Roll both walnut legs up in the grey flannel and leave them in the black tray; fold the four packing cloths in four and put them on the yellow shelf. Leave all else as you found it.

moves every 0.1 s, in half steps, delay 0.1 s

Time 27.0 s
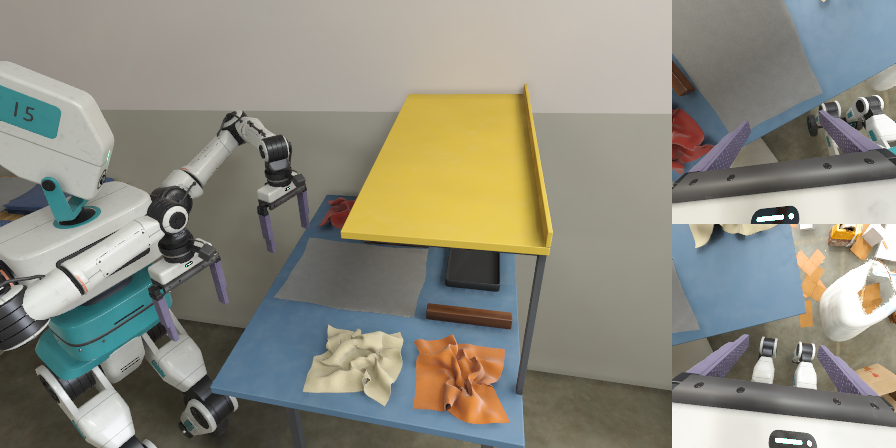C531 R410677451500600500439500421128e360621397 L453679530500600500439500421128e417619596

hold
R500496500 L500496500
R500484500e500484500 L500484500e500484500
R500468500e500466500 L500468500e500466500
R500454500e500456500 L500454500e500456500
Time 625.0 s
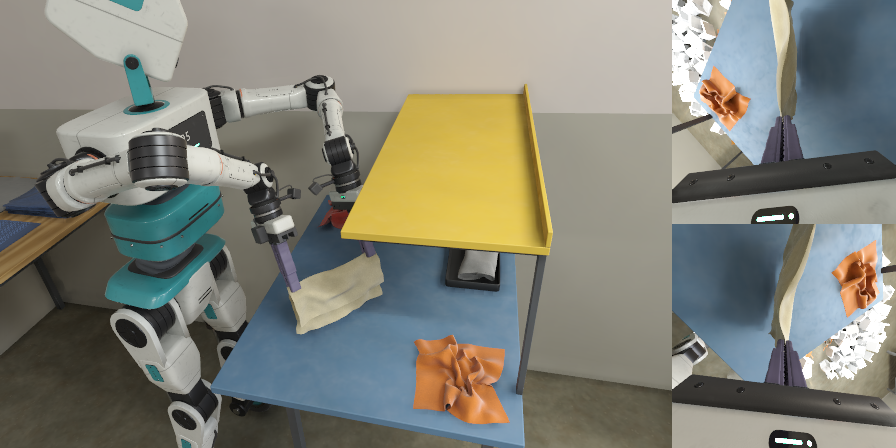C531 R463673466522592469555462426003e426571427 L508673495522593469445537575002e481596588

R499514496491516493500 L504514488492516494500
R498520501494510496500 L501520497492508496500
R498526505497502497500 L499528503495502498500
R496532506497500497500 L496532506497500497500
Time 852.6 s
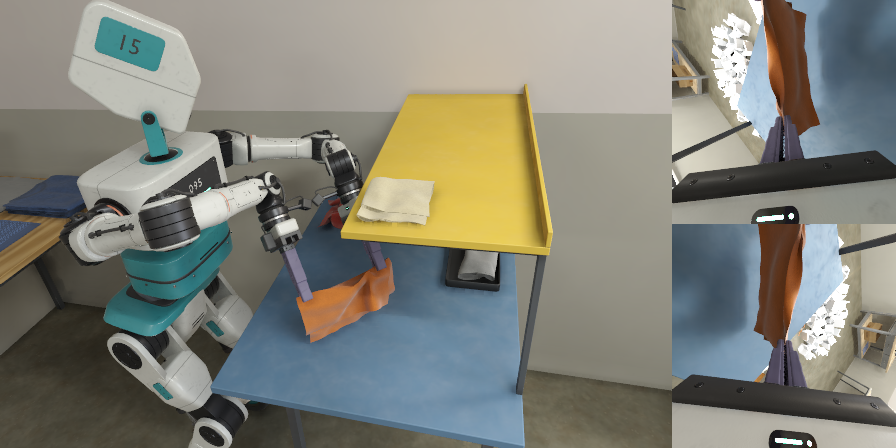C531 R471672455531579447539439431003e423598424 L513672480529579447461561569003e480637587

hold
hold
hold
hold
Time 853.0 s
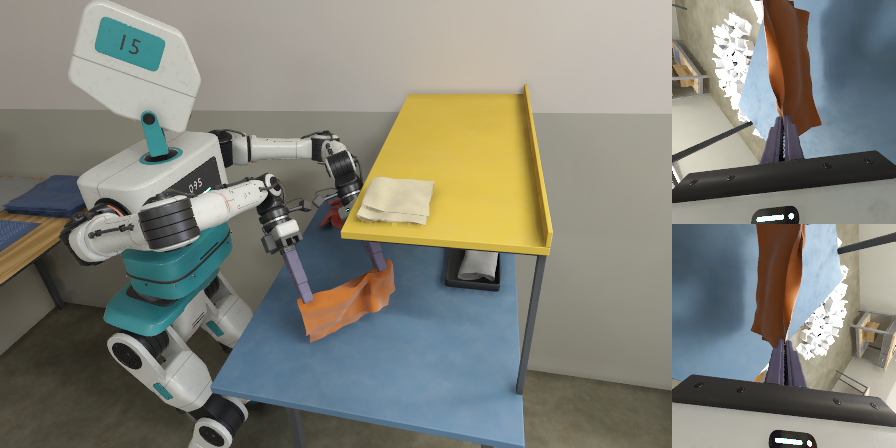C531 R471672454531579446539438432003e423598424 L514672479530579446461561569003e480637587

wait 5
R500508500 L500508500
R501516502 L501514502
R499522504 L499520503499500498500
R498522505501500502500 L497522503
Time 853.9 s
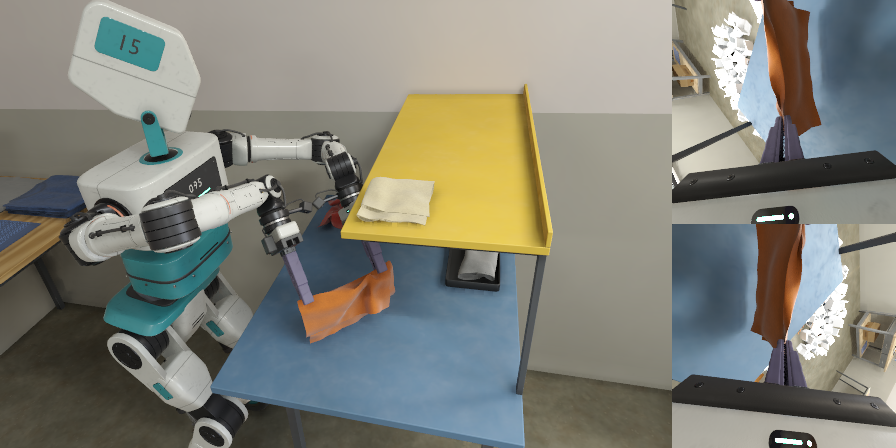C531 R471674454531579446539438432003e423599424 L514674479530579446461561569003e480638587

R494520513503500501500 L493520511503500501500
R488516521505500502500 L490514520505498502500
R481512532505500502500 L483512531505500502500
R478510540506500504500 L476512540505500502500
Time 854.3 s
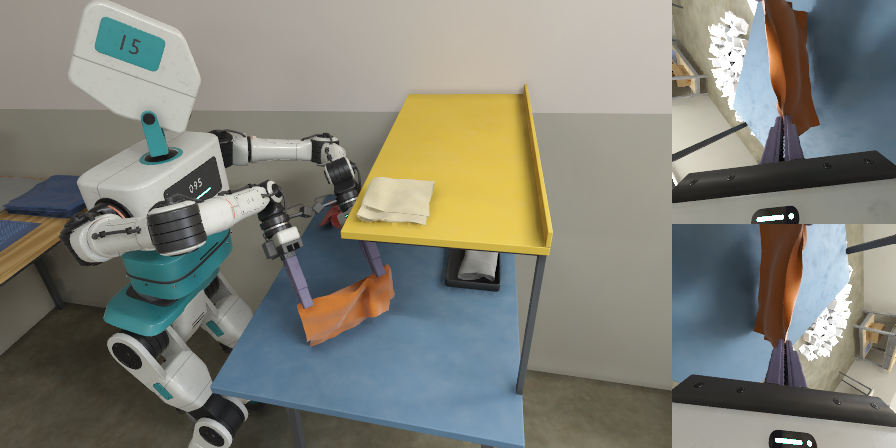C531 R470678457530580448540440430003e425601425 L512678481530580448461560569003e480639589

R475512543506500504500 L475512545506500504500
R475514543506500504500 L475514543506500504500
R475516543506500504500 L475514543506500504500
R475516543506500504500e513504525 L475516543506500504500
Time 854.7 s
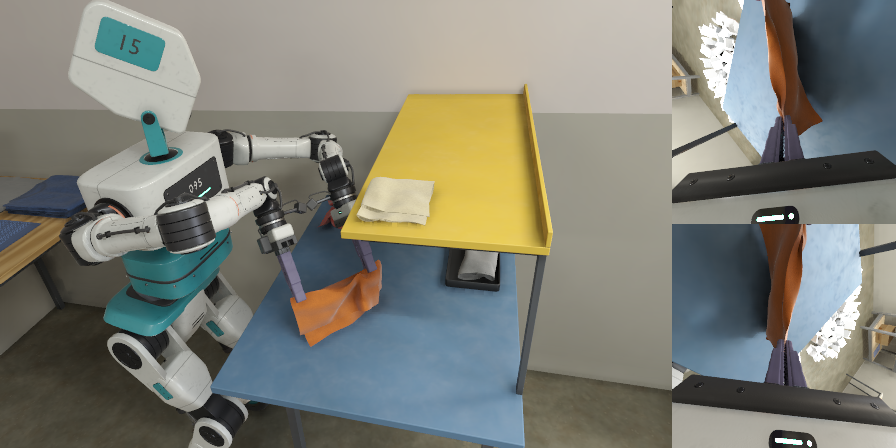C531 R465681466528583451541444428003e428603429 L507681490528582451459557572003e478640597

R478520541505500502500 L478522540506500504500
R481528536505500502500 L481528536505500502500
R481536532505500502500 L481536532505500502500
R483540529505500502500 L483540529505500502500
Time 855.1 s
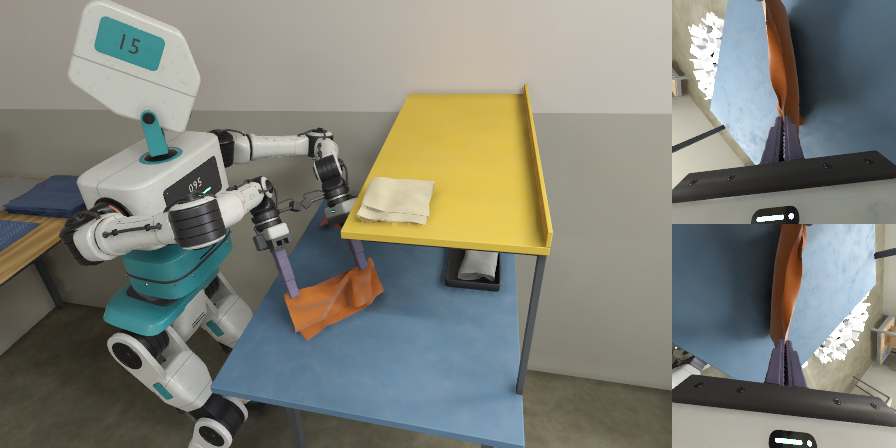C531 R460684474526585454542447426003e431606435 L503684498526585454458553573003e475640604

R483540529 L483540529505500502500
R485540529504500501500 L485538529503500503500
R485540529505500502500 L485540529503500503500
R484538527 L484540527
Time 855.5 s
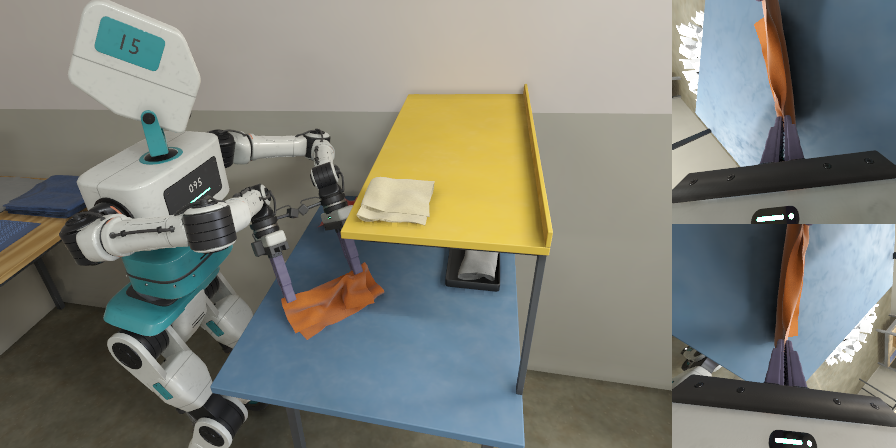C531 R456694481525587457543450425003e434611440 L498694506525587457457550575003e472643609

R484536527503500501500 L484538527503502501500
R486532526503500501500 L486532526503500501500
R486526522503500501500 L486526522503500501500
R490520518503500501500 L490520518
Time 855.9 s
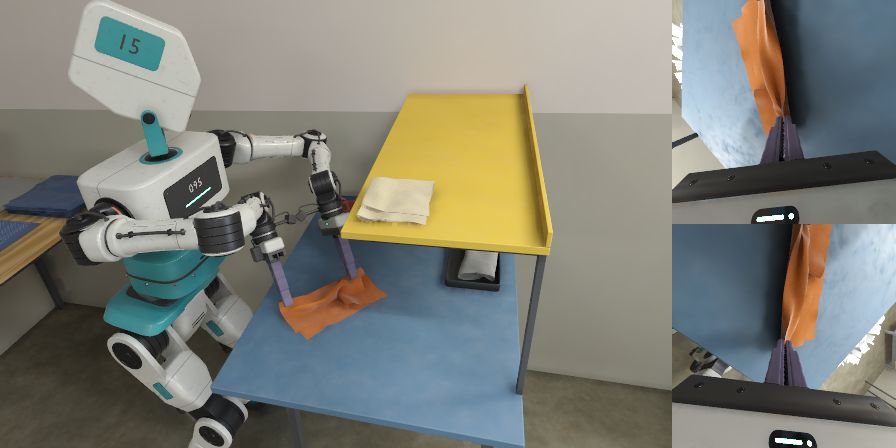C531 R453701487524588458543452424003e436617445 L495701511524588458457548576003e468645614

R491514516 L491514516
R492510513 L492510513
R495506510 L495506510
R498504505 L498504505
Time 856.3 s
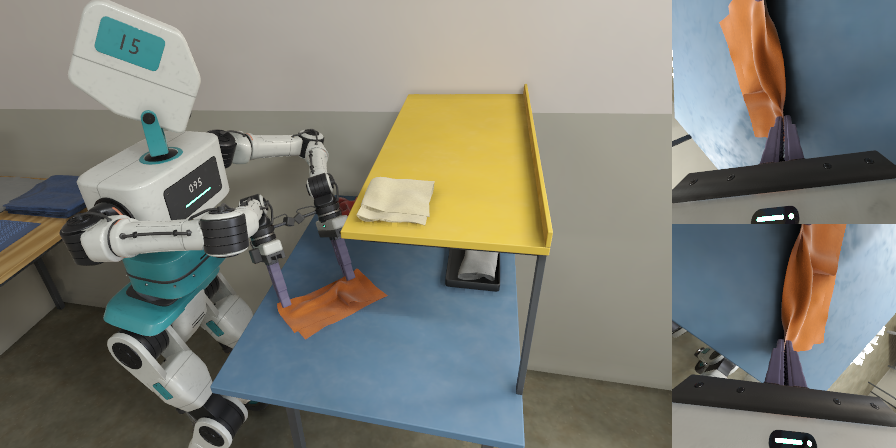C531 R451705491523588459544453423003e437619448 L493705515523588459457547577003e466645617

R499502503 L499502503
hold
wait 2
R499498498500500500520 L502498499500500500519
R497496499 L502494499503500501500
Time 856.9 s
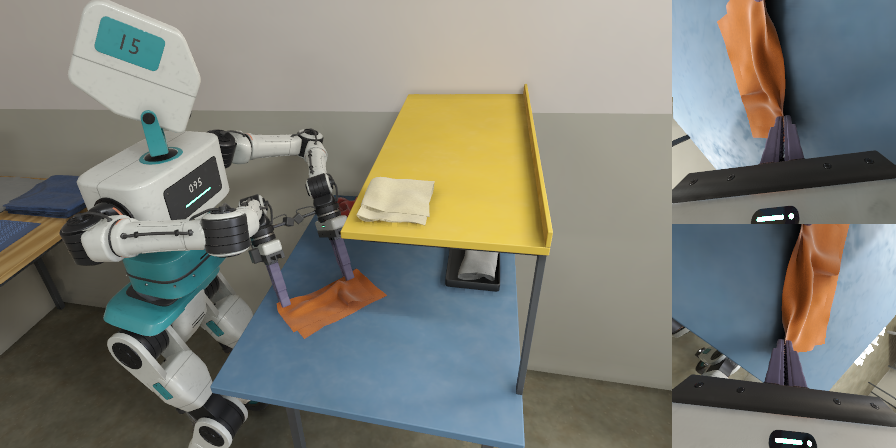C531 R450706492523588459544453423003e437620449 L492706516523588459457547577003e465645618

R498490501503500503500 L500488500505500502500
R499482503508498506500e495484479 L498482501508500506500
R498474505513500506500 L497474503511500507500
R498468505513500508523 L496468506513498508522
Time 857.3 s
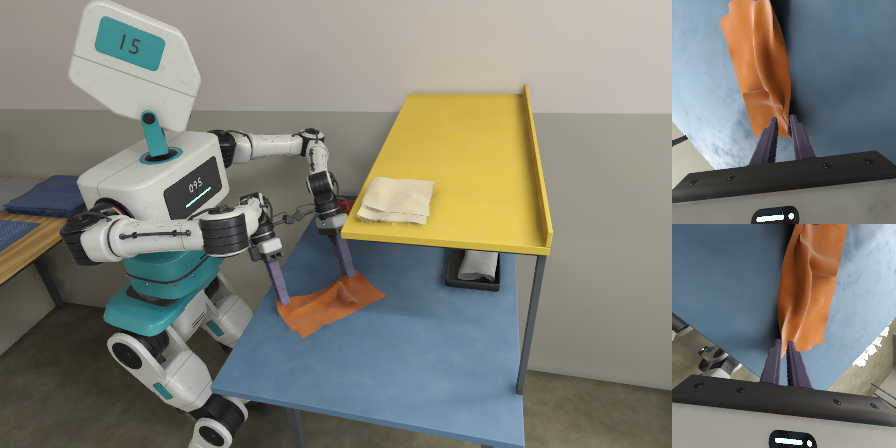C531 R450704492522590462545456422022e437618446 L493704516521590462456544578022e467644616

R499470503512496509500 L498470505513496508500e521478476
R501474502511490507500 L497474503512492509500
R505478496511484507500 L494478502508486510500
R513478489511478507500 L494478502506480511500
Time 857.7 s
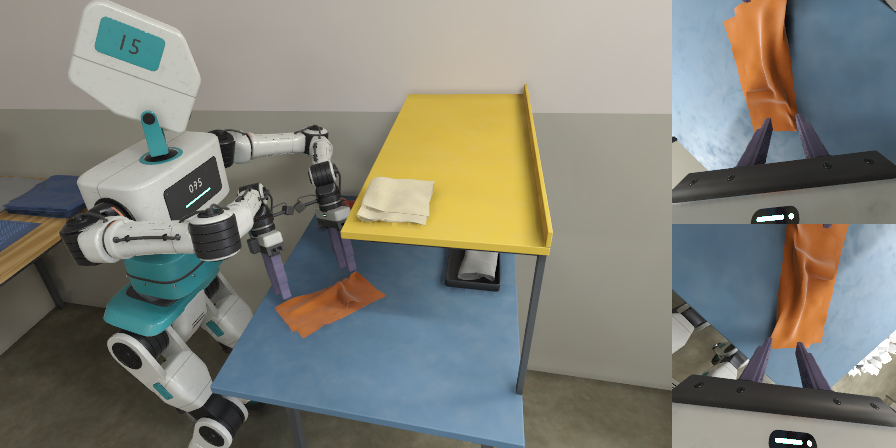C531 R450697493518594471550466420045e435615439 L492697517517594471451534580044e471640611

R521480482510476505500 L496480499506476511500
R527482476510476505500 L493482498506476511500
R530484470511474507500 L491484499506476511500
R534484469511474507500 L491484499506476511500
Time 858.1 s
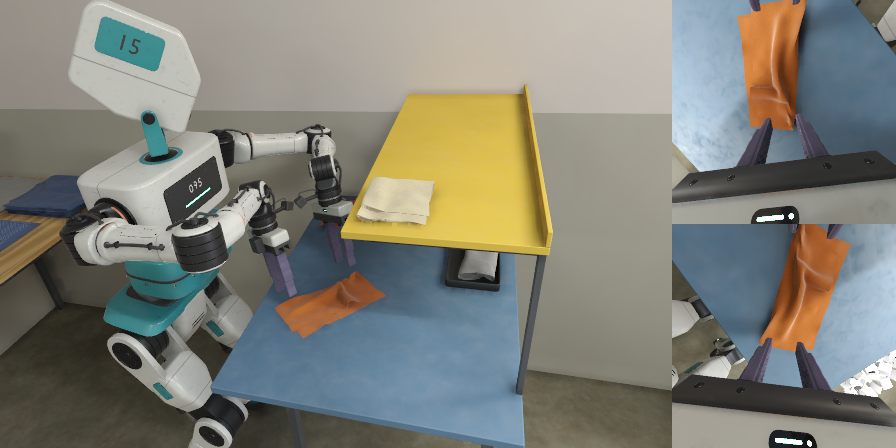C531 R454693489517597482564475428045e430614428 L490693517513597478436526572044e474638606

R534486471510476505500 L490486497507476513500
R535490473510476505500 L490490497507476513500
R533492478510474505500 L490492497506478511500
R530494483510474505500 L490494497503476509500
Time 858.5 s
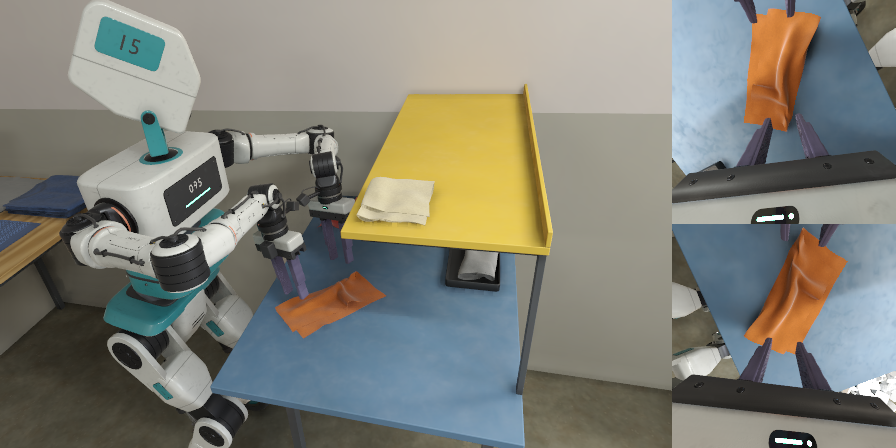C531 R460690483515598492577483438045e424616417 L489690517509598483423517561044e477637601

R528498488506474504500 L488496496503474508500
R525500493501472504500 L490500495500474506500
R524500496501472502500 L490502495499474504500
R524500496499472503500 L490502495499472504500
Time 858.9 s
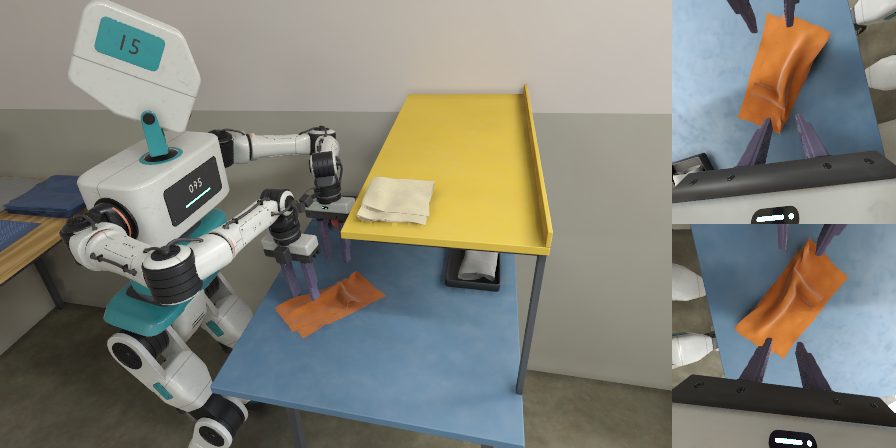C531 R467689480512599501589490456045e422618414 L486689516505599487411510544044e478637598

R523500494499472503500e505496507 L490500495499472503500
R521502495499472503500 L490500495497472503500
R521500495499472503500 L487500494497472503500
R522500497499472503500 L487502492499474503500
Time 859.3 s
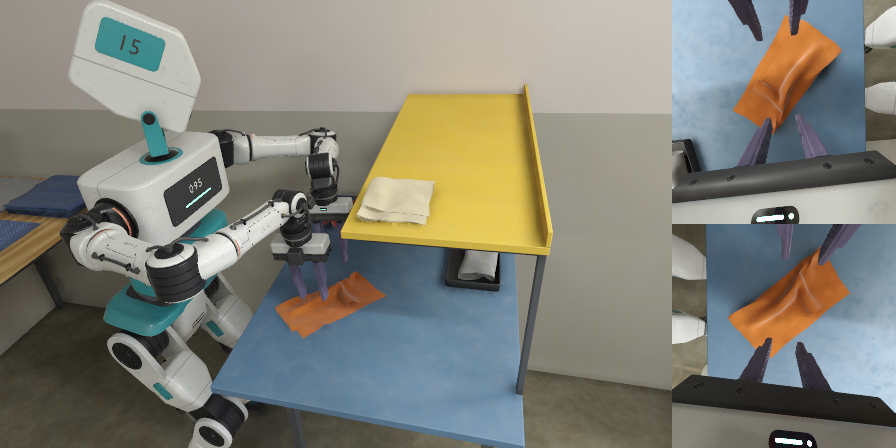C531 R472689479509600503597492476045e423618415 L484689515505599487403508524044e478638597

R522502497499474503500 L487502492499474503500e502496495
R520504497499474503500 L485502493497472503500
R521504499499472503500 L485502495497472503500
R519504500499472503500 L485504493499472503500
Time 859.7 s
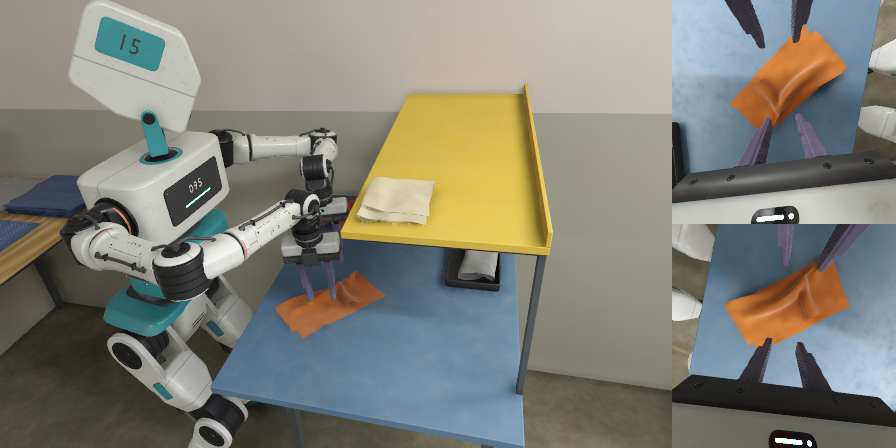C531 R476689478506600504600494494045e425619418 L481689513506599487400507506044e478638596

R519504500499472503500 L485504493499472503500
R519504500500472500500 L485504493499474503500
R520504503500472500500 L485506493497474503500
R518506504499472503500 L482508491498472505500
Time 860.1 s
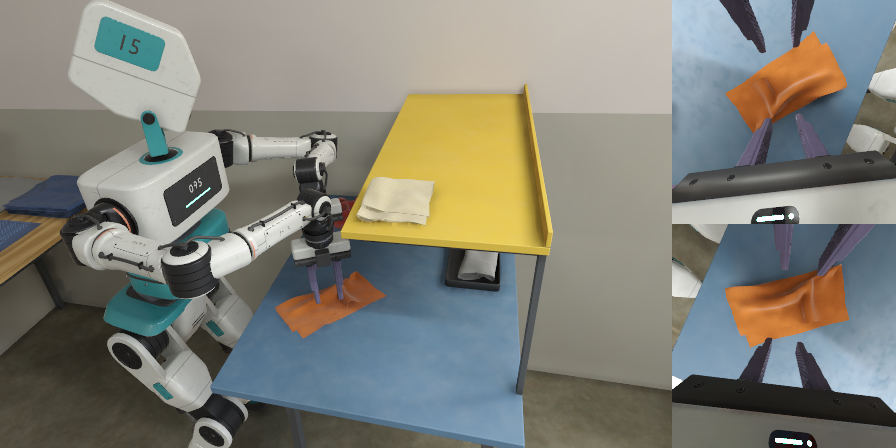C531 R481690478503600504598496519045e427621421 L478690512507599487402505482044e479639594

R517508505499472503500 L482508491498472505500
R517508505499474503500 L484508491499472503500
R517508507499476503500 L484508491499474503500
R513508508498478501500 L485508493499478503500
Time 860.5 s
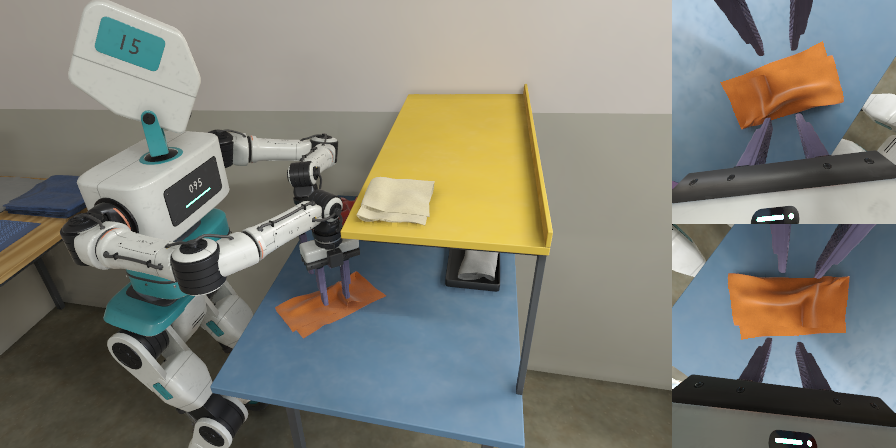C531 R485692479500600504592499539045e430622426 L474692510507599487408502461044e479641592

R509506507498482501500 L488506496498484501500
R506504504500488500500 L492504496498490501500
L495502498
R502502499 L499502498500498500500
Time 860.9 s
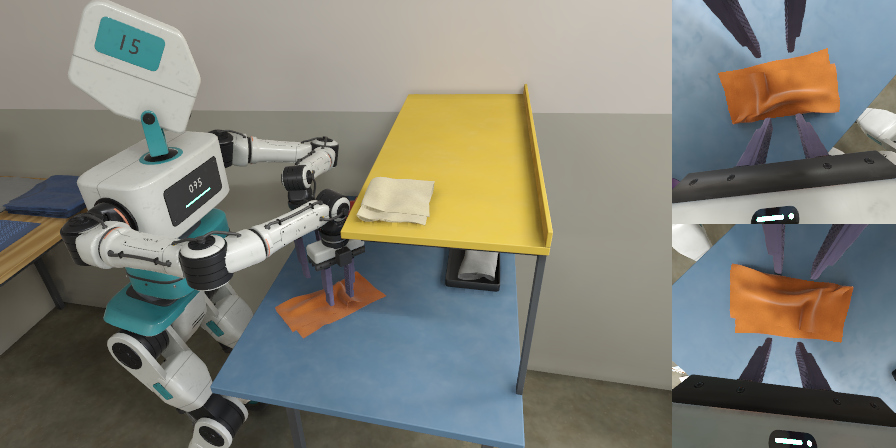C531 R487693481498600503586500551045e432624429 L471693508508599486414500450044e479643590

L500500500
hold
L500500500
R501506504 L501506497501500502500
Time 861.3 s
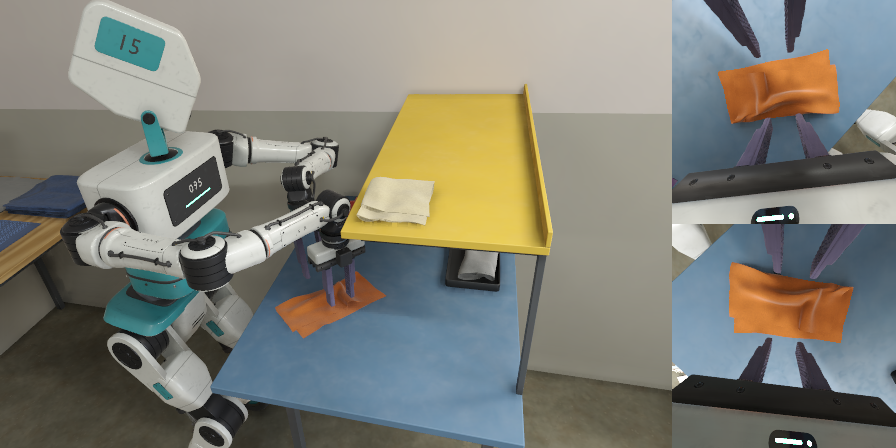C531 R487694480498600503586500551045e432624429 L471693508508599486414500449044e479643590

R503514508500498500500e506500511 L503514497
R504522511500496500500 L504522494503500501500
R507526514500496500500 L506526494503500501500
R505528513500494500500 L506528494503500503500
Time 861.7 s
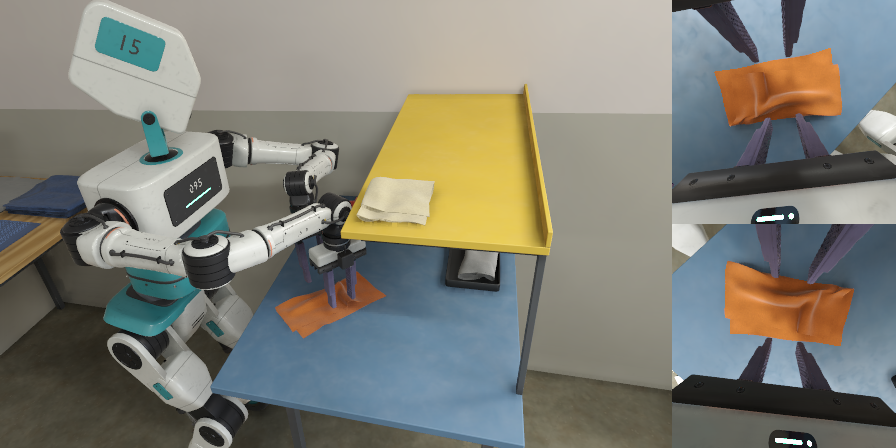C531 R488697482498600503585500553045e432624431 L472697507507599488414500449044e479644589

R503528509 L503528497503500503500
R501526504500498500500 L501526497503502501500
R501522502500498500500 L499522498
R500518500 L500520500502500499500
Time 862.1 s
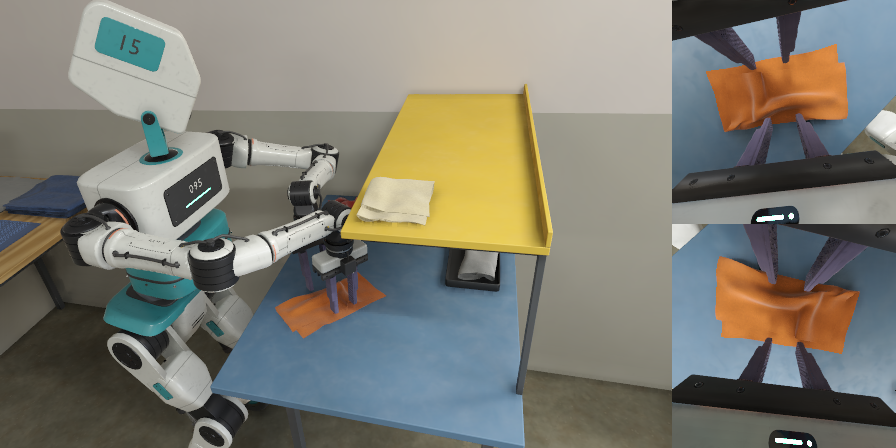C531 R489703484498600503584500555045e433628433 L472703507505599490414499450044e478647587

R500516500 L500516500
R500512500 L500510500501500502500
R500506500 L500506500501500502500
R500502500
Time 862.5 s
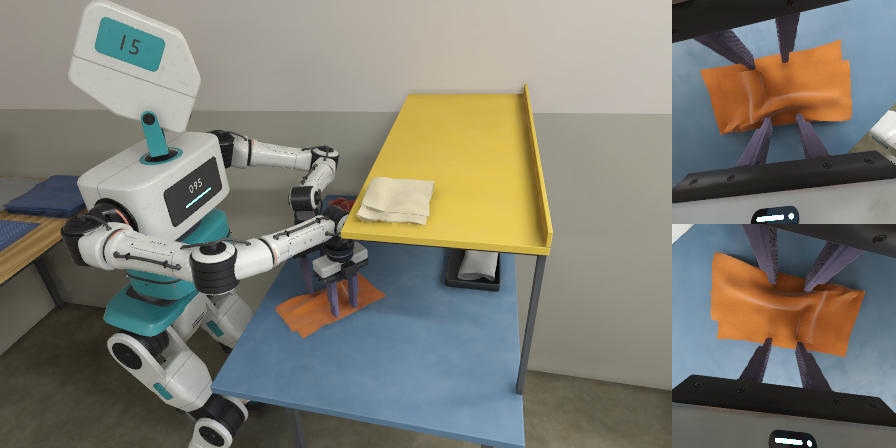C531 R489706484498600503583500555045e433630434 L472706507505599491414500449044e478648587

hold
hold
R500506500 L502506499
R500514500 L502516499
R500522500 L500522500
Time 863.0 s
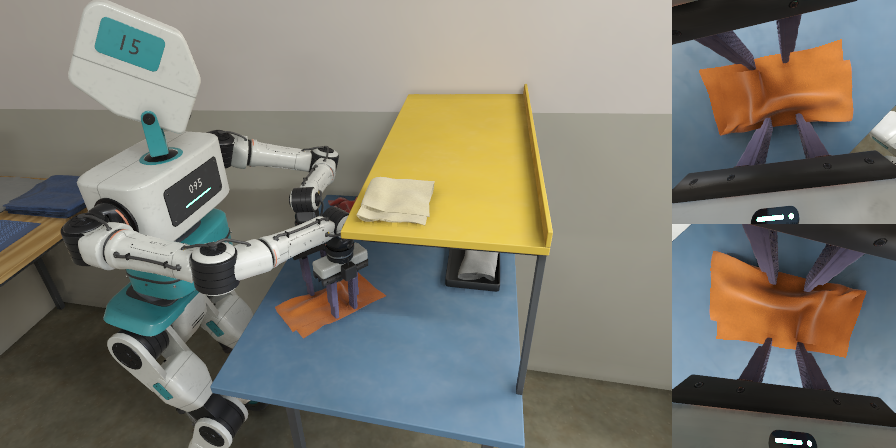C531 R489707484498600503583500555045e433630434 L473707506505599491414499449044e478648587

R500522500 L501522502
R500518500 L499518503
R500518500
R500516500 L501516502
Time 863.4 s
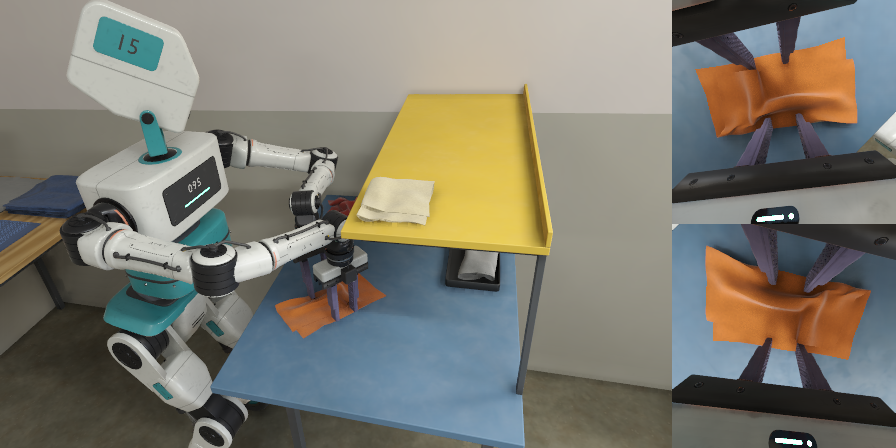C531 R489709484499600503583500555045e433632434 L473709506505599491414500449044e478650587

R500514500 L501514502
R500512500 L501512502
L501510502
R500510500500500500497 L501510502501500502497
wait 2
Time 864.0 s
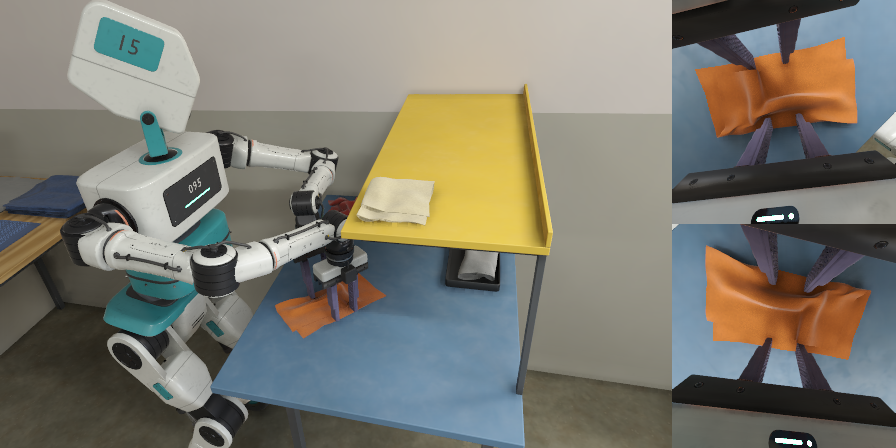C531 R489709484499600502583500555045e433632434 L473709506505599491414500449044e478650587

hold
R500510500501500502497
L498510501500500500497
hold
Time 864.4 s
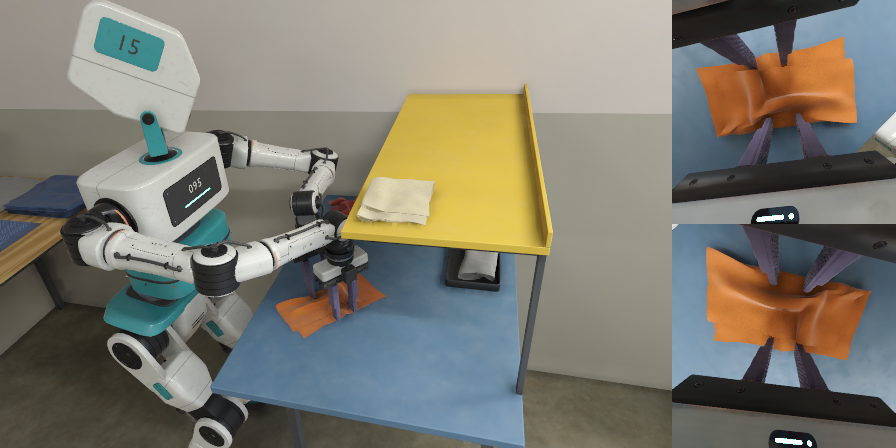C531 R489709484498600502583500555039e433632434 L473709506505599491414500449039e478650587

hold
R499512498500500500497 L499510503501500502497
hold
R499510498
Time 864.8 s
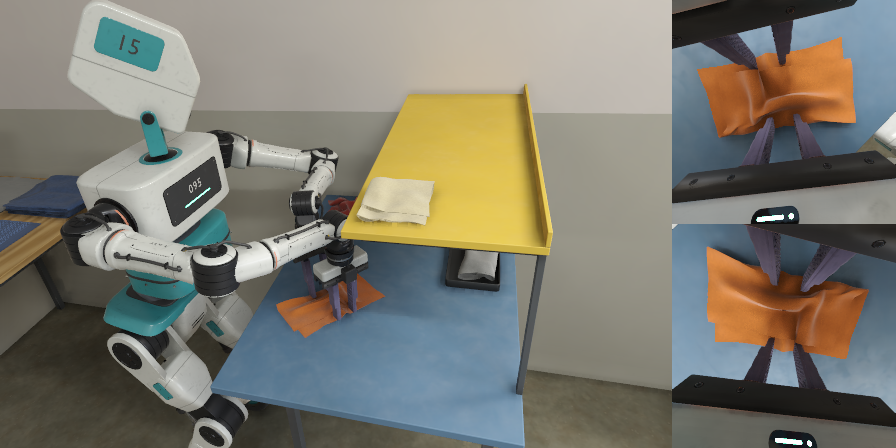C531 R489709484499600502583500555036e433632434 L473709506505599491414500449036e478650587

L501510502
R499512498501500502495 L501510502501500502495
hold
R499510498
hold
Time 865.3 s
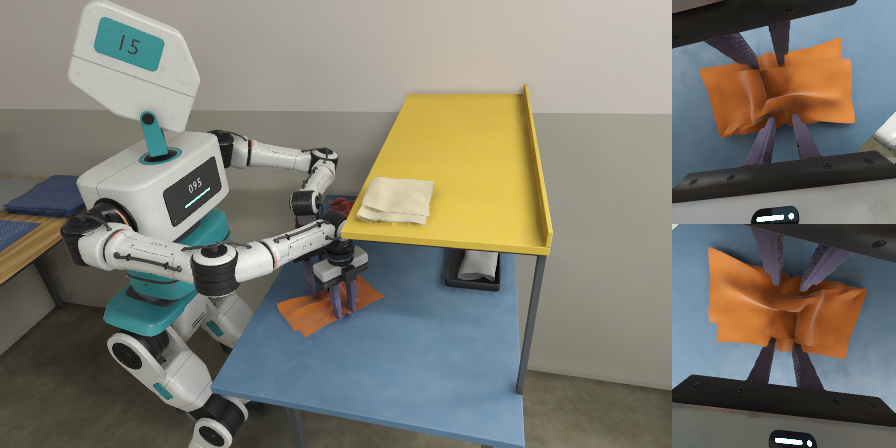C531 R489709484498600503583500555032e433632434 L473709506505599491414500450031e478650587

R499512498500500500495 L499512503500500500495
hold
R499510498
hold
R499512498501500502495 L499512503501500502495
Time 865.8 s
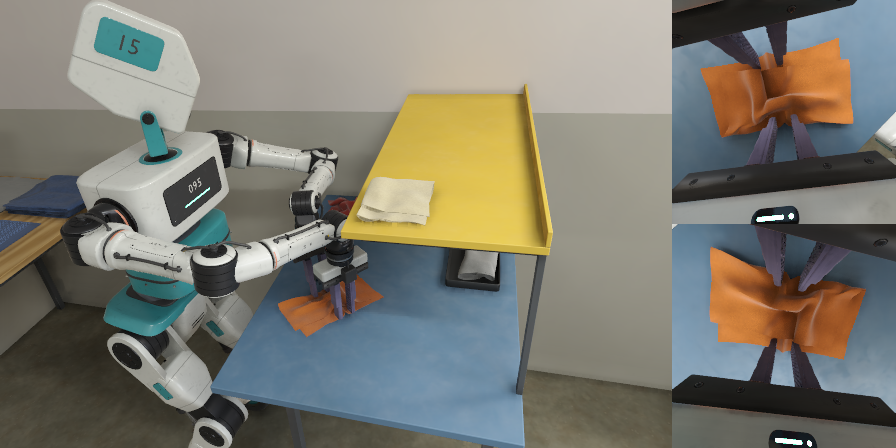C531 R489709484499600503583500556027e433632434 L473709506506599490414500450027e478650587

hold
hold
R499510498
R499510498500500500495 L501510502503500501495
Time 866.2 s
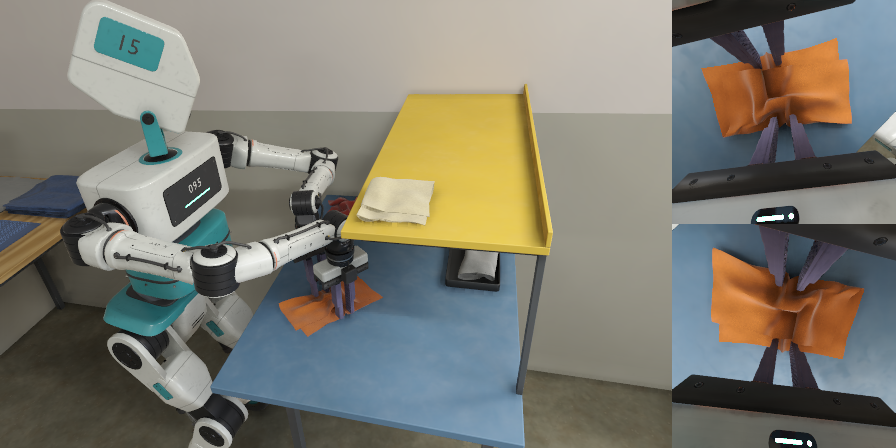C531 R489709484498600503583500556022e433632434 L473709506505599490414500450022e477650587

hold
R499512498
hold
R499510498501500502495 L501512502500498500495
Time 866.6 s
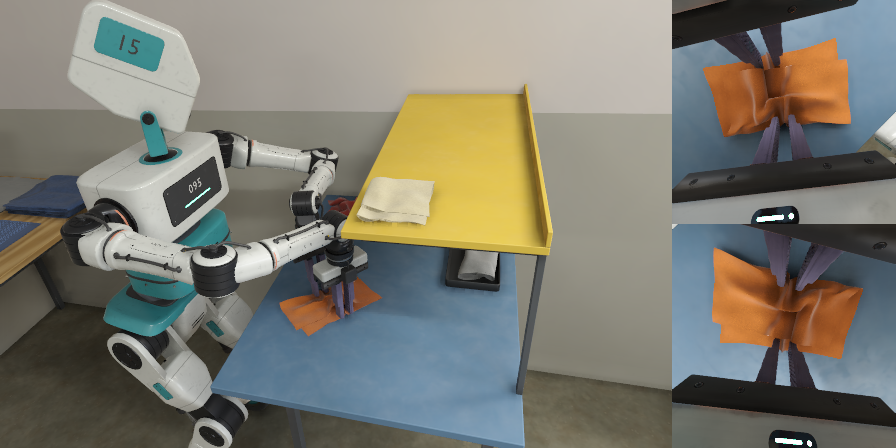C531 R489709484499600503583499556017e433632434 L473709506505599491414500450017e478650587

hold
R499512498 L499512503501500502497
hold
R499512498498500501494 L499512503501500502495
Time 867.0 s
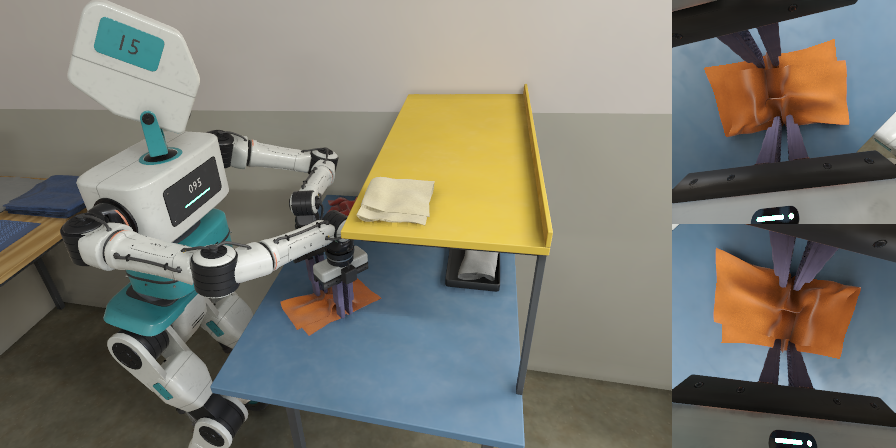C531 R489709484499600503583499556013e433632434 L473709506505599491414500449010e478650587

R499512498498500501494 L499512503500500500495
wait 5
R500510500
hold
hold
R499512498
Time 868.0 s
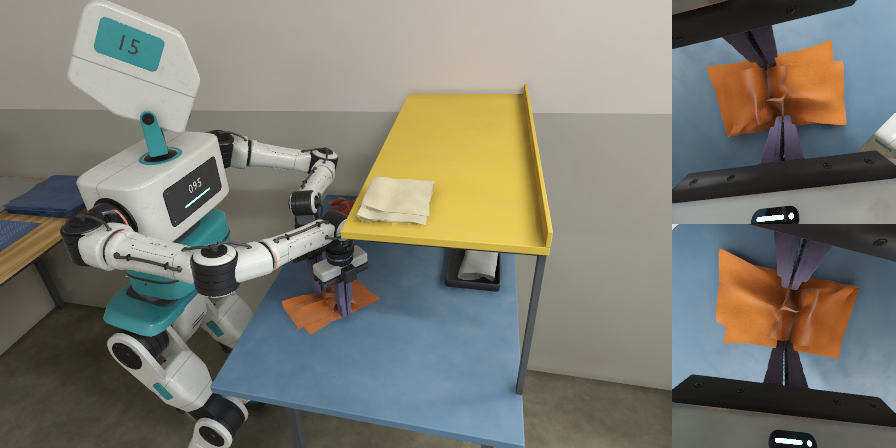C531 R489709484499600502583500556004e433632434 L473709506506599490414500449003e477650587

hold
hold
hold
hold
R500510500
hold
hold
R499512498
hold
hold
hold
hold
hold
R500510500
hold
hold
R499512498
hold
hold
hold
hold
hold
hold
R500510500
hold
hold
R499512498
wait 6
R500510500
hold
hold
R499512498
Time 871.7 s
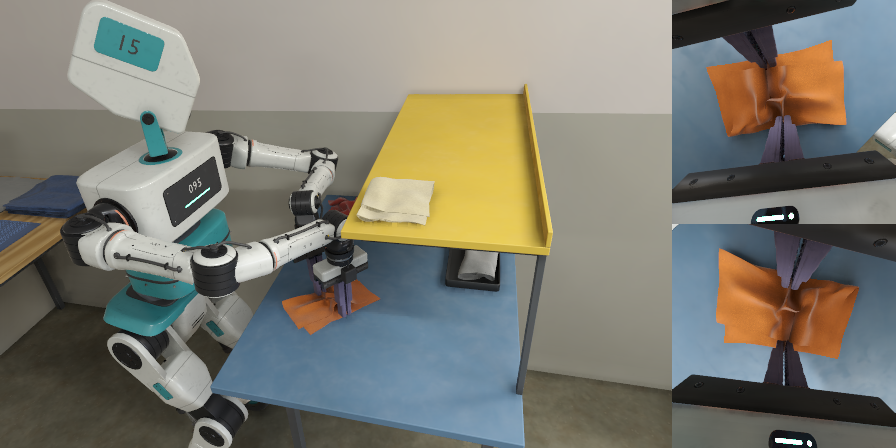C531 R489709484499600502583500556004e433632434 L473709506506599490414500449003e477650587

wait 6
R500510500 L501510502
R500508500
R499506498 L501506502
R499502498 L501502502
R500496500501502502495 L501498502
R502490499 L501490502
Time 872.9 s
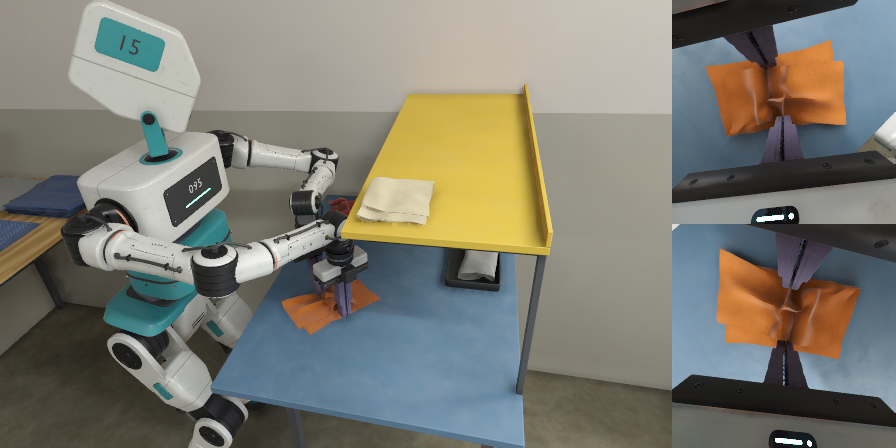C531 R489709484498600502583500556003e433632434 L473709506505599491414500449003e478650587

R502484499500500500500 L499484503503496501500
R500480500500498500500 L499480503503494501500
R497476499500498500500 L500476500500492500500
R497472499500498500500 L501474502500492500500
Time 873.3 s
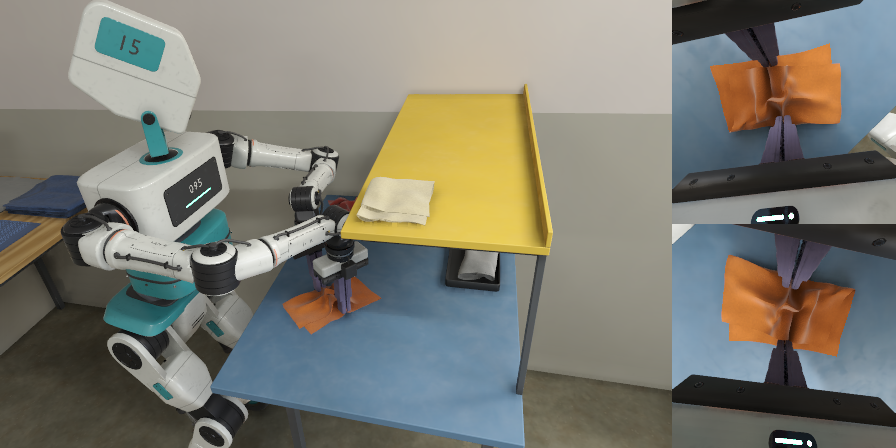C531 R489705484498600503583500556003e433630434 L473705507505600492415500447003e478648586

R498470501500498500500 L501472502500492500500
R498472501501498502500 L499472503502494499500
R496472499 L499472503
R496472499502502499500 L498472501500502500500
